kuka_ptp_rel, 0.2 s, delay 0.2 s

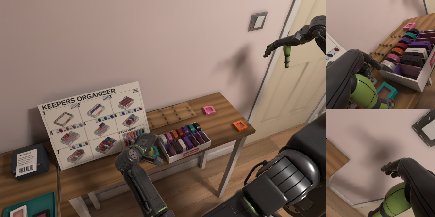R joints 72 65 -33 114 -107 102 -144, 450 -332 1078, 0 0 -100, 100 0 0, 96, tips 15 -12 123, 21 106 124, 4 106 125, -13 107 122, -28 104 102. L joints 11 55 3 91 104 -71 -47, 460 348 860, 11 -38 -92, -65 67 -36, 44, tips 15 -6 124, 15 -87 126, 7 -43 74, -10 -40 66, -21 -39 60. Torso joints 354. Base. Camera -24 613 1621, 61 -39 -69, -54 -84 -1

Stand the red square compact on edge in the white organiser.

L: PTP_REL {A1 1.31, A2 -0.08, A3 0.15, A4 -2.65, A5 0.20, A6 -2.54, A7 -9.49}
L: GRIP(44.7)
